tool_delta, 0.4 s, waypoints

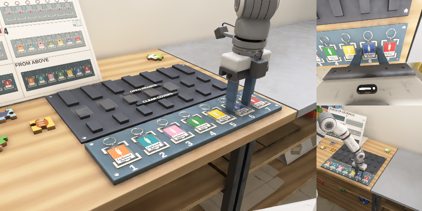R 194 302 585, 0 100 0, 82 0 58, 44. Camera 317, 1 47 88, 100 -2 0

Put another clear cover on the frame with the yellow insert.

R521491479500500500500
